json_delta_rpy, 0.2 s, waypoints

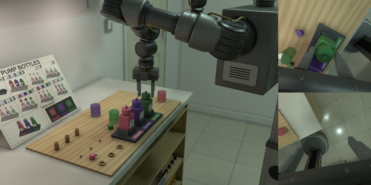R 489 -311 298, 0 0 -100, 0 -100 0, 110. L 457 163 126, 0 -1 -100, -89 -45 1, 49. Base. Camera -285 1118 595, 59 -72 -36, -77 -63 0

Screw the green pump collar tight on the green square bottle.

{"right": {"position": {"x": 0.0, "y": -0.2, "z": 0.2}}, "left": {"position": {"x": -0.5, "y": 0.7, "z": -0.1}, "rotation": {"roll": 0.0, "pitch": 0.0, "yaw": 29.5}}}
